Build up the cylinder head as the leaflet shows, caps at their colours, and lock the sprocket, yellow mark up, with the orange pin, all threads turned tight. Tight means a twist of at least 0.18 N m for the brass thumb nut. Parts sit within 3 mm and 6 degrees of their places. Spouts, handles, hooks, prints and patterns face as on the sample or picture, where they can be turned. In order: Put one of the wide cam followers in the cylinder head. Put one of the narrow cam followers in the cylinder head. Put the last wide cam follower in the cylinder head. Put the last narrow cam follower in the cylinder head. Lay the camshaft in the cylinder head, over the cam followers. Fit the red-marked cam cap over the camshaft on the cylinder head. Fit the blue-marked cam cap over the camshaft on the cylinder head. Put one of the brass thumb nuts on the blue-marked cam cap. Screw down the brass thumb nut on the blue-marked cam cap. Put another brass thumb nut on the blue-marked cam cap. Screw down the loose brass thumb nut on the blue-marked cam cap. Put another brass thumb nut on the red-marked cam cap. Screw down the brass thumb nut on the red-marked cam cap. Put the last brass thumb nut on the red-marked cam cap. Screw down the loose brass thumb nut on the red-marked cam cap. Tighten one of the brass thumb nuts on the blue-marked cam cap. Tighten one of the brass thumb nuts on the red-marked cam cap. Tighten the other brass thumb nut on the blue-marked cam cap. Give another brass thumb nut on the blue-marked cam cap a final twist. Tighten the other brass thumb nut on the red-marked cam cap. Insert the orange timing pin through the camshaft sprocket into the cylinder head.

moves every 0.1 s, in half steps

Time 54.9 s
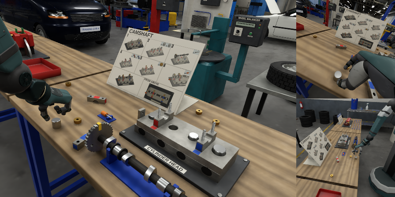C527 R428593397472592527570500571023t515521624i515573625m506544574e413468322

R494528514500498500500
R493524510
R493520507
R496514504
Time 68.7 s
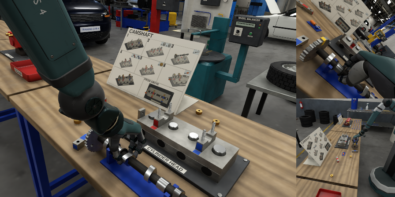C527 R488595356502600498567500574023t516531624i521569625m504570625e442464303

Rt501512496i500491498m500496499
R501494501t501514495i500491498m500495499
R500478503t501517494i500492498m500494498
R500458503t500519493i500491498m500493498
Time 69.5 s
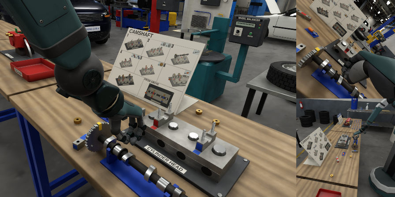C527 R488582356502600498567500574000t516550617i521558623m504560621e438455299

R500482500t499487507i500503503m500502504
R499492499t499488506i500502502m500501503
Rt499492505i500500502m500500503
Rt500499502i500497501m500497501
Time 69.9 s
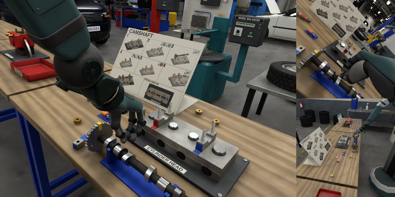C527 R488579356502600498567500574005t515540624i521559625m504561625e437453298

Rt500503501i500496500m500496500
Rt500500501i500498500m500499500
Rt500482500i500514500m500513500
Rt500479500i500520500
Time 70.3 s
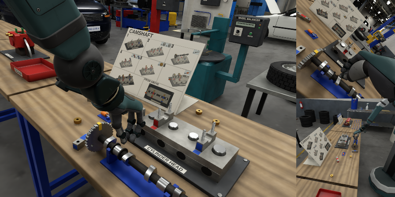C527 R488579356502600498567500574006t515539625i521558626m504560625e437453298

Rt500479500m500514500
Rm500509500
hold
hold
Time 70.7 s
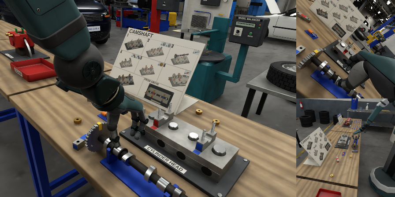C527 R488580356502600498567500574042t515518625i521576626m504575626e437453298

hold
hold
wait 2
R500512500
R499530501
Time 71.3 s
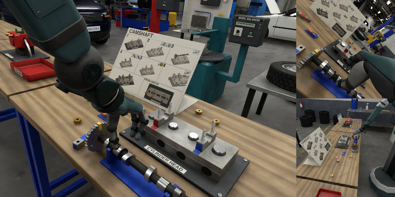C527 R488581356502600498567500574043t515518625i521576626m504576626e437454298

R500540503
R501540501
R501534501
R500532500
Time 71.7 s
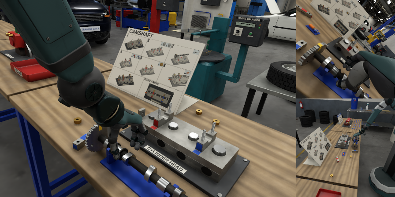C527 R488589357502600498567500574043t515518625i521576626m504576626e440460301

R500532500
R501528499
R501520499
hold
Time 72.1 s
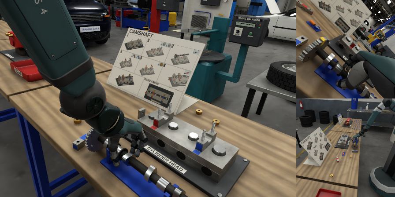C527 R488595356502600498567500574043t515518625i521576626m504576626e442464303

hold
Rt500506500i500497500m500497500
Rt500508500i500495500m500495500
Rt500508500i500495500m500495500
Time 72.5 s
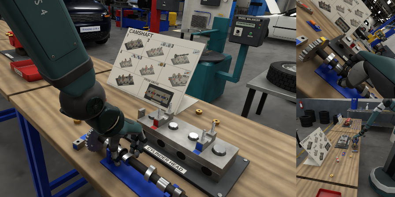C527 R488595356502600498567500574035t515523625i521573626m504573626e442464303

Rt500507500i500494500m500495500
Rt500506500i500494500m500495500
Rt500506500i500494500m500495500
Rt500501499i500494500m500494500
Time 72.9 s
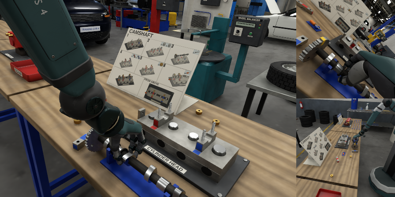C527 R488595356502600498567500574023t516529625i521567626m504568626e442464303

Rt500508498i500495499m500497499
R499500499t501519493i500488496m500494497
Rt502530488i499482493m500491495
Rt502526490i499484494
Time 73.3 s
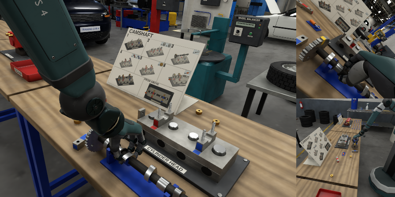C527 R488595356502600498567500574017t516533624i521562624m504568625e442464303

R499484501t502525490m500489496
R499462501t501517494i500492497m500491497
R500440503t501520493i500490497m500490497
R500418503t502524490i500487495m500491497
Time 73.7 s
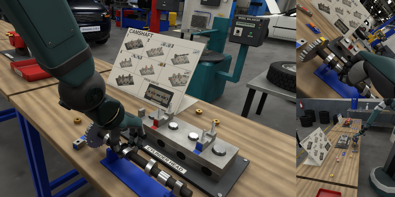C527 R488588356501600498567501574017t516533624i520562625m504568625e440461302

R500424500t502527488i500485494m500490496
R500442500i500484494m501489496
R500466500
hold
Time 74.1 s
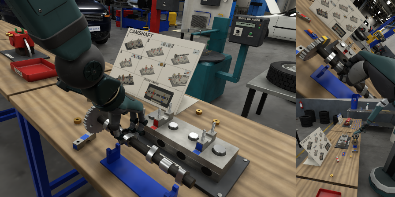C527 R488580356502600498567500574016t516534624i520562625m505569626e437453298

hold
hold
R511466511
R524442524
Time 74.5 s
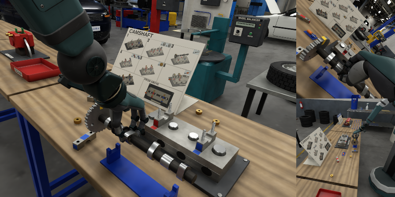C527 R490577358501600498567500574016t517534624i520562625m505568626e437453298

R540432544500500500500
R553442557
R563454567499500501500
R565464570
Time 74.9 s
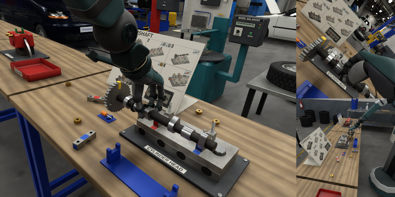C527 R501568370500600496567503574016t516534624i520562625m505568626e438455299

R565474570
R564482572500498500500
R561496569
R558510563
